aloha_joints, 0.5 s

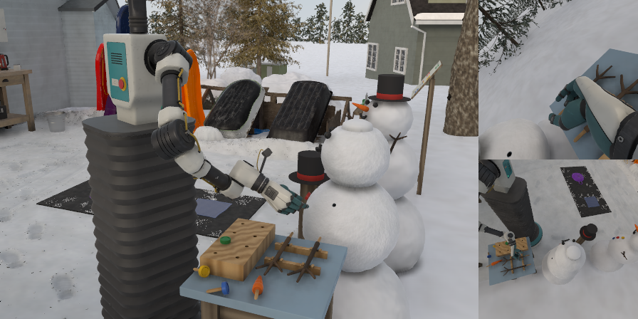R joints -43 41 98 -43 -51 -160, 263 -541 893, 87 -20 -45, -33 -92 -22, 17, tips 15 24 125, 15 70 126, 6 43 74, -10 40 66, -21 39 60. Torso joints 460. Base. Camera -805 -1447 1451, 63 72 -28, 75 -66 0
[-0.758, 0.710, 1.703, -0.751, -0.888, -2.797, 0.18, 0.015, 0.024, 0.125, 0.015, 0.070, 0.126, 0.006, 0.043, 0.074, -0.010, 0.040, 0.066, -0.021, 0.039, 0.060, 0.460, 0.000, 0.000, 0.000]

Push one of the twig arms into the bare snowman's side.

[-0.855, 0.782, 1.469, -1.098, -0.769, -2.693, 0.18, 0.015, 0.024, 0.125, 0.016, 0.069, 0.126, 0.006, 0.043, 0.074, -0.010, 0.040, 0.066, -0.021, 0.039, 0.060, 0.460, 0.000, 0.000, 0.000]
